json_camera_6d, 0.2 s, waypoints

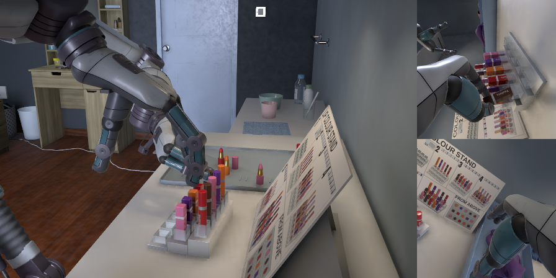R -88 38 587, 0 96 29, 97 7 -22, 119, tips 21 -14 152, 30 130 154, 6 130 155. L -7 76 956, 85 51 -11, 22 -15 97, 4, tips 23 -41 153, 24 -75 155, 9 -56 80. Base. Camera 462, 0 -96 -30
{"right": {"position": [-0.088, 0.038, 0.587], "rotation": [0.228, -0.285, 0.931, 0.974, 0.067, -0.219], "gripper": 0.119, "thumb": [0.021, -0.014, 0.152], "index": [0.030, 0.130, 0.154], "middle": [0.006, 0.130, 0.155]}, "left": {"position": [-0.007, 0.076, 0.956], "rotation": [-0.476, 0.847, 0.234, 0.216, -0.145, 0.965], "gripper": 0.004, "thumb": [0.023, -0.041, 0.153], "index": [0.024, -0.075, 0.155], "middle": [0.009, -0.056, 0.080]}, "base": [0.000, 0.000, 0.000]}

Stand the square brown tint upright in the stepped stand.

{"right": {"position": [-0.088, 0.038, 0.587], "rotation": [0.228, -0.287, 0.930, 0.974, 0.067, -0.218], "gripper": 0.119, "thumb": [0.021, -0.014, 0.152], "index": [0.030, 0.130, 0.154], "middle": [0.006, 0.130, 0.155]}, "left": {"position": [-0.012, 0.079, 0.955], "rotation": [-0.425, 0.866, 0.265, 0.224, -0.184, 0.957], "gripper": 0.000, "thumb": [0.023, -0.047, 0.152], "index": [0.025, -0.070, 0.153], "middle": [0.009, -0.055, 0.079]}, "base": [0.000, 0.000, 0.000]}
